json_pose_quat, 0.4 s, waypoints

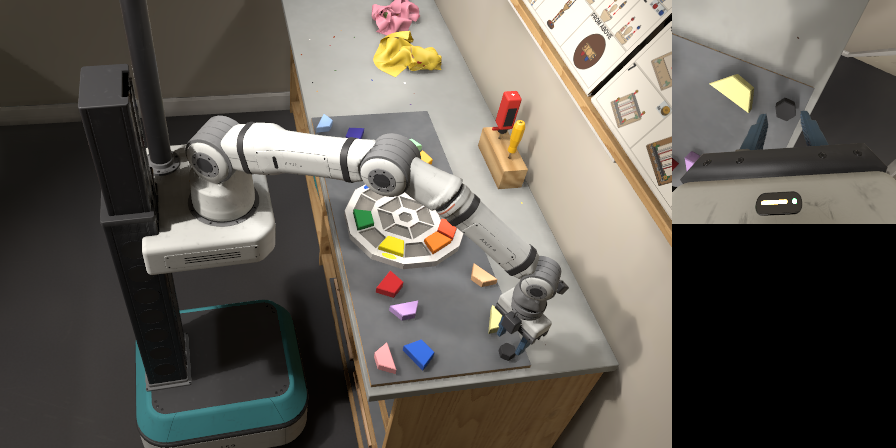R 646 -419 68, 0 0 -100, 39 -92 0, 47. Base. Camera 26 -1119 1311, 18 65 -74, 98 -20 6
{"arm": {"position": [0.646, -0.419, 0.068], "rotation": [0.001, -0.980, -0.198, 0.001], "gripper": 0.047}, "base": [0.000, 0.000, 0.000]}

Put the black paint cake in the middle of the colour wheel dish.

{"arm": {"position": [0.647, -0.423, 0.058], "rotation": [-0.001, -0.981, -0.195, 0.001], "gripper": 0.046}}
